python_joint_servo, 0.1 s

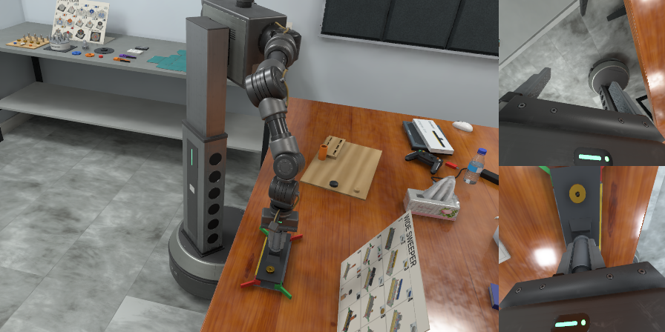R joints 89 138 -148 72 -33 16 -20, -228 -689 80, -1 -1 -100, -78 62 0, 24. L joints -34 127 9 120 -49 13 139, 401 476 314, 0 0 -100, 0 -100 0, 110. Torso joints 826. Base. Camera -897 -1430 975, 50 69 -53, 83 -55 7
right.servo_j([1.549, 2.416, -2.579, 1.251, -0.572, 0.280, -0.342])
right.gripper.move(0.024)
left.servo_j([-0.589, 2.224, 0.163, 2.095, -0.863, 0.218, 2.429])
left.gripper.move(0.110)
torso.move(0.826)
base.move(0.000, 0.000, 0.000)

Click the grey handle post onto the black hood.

right.servo_j([1.595, 2.416, -2.587, 1.207, -0.597, 0.283, -0.374])
right.gripper.move(0.000)
left.servo_j([-0.586, 2.227, 0.165, 2.103, -0.865, 0.216, 2.438])
